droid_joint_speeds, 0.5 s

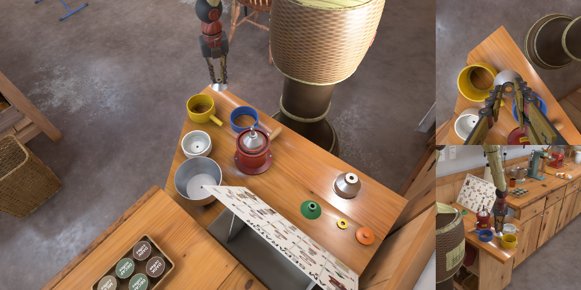R joints 127 24 41 97 -1 17 -77, -258 -385 162, -1 0 -100, 75 66 -1, 22. Torso joints 410. Base. Camera 209 -1047 921, -35 43 -83, 87 49 -11

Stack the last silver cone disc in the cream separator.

[-0.39, -0.17, -0.11, 0.06, 0.00, 0.22, 0.39, 0.88, 0.000, 0.000, 0.000, 0.000]
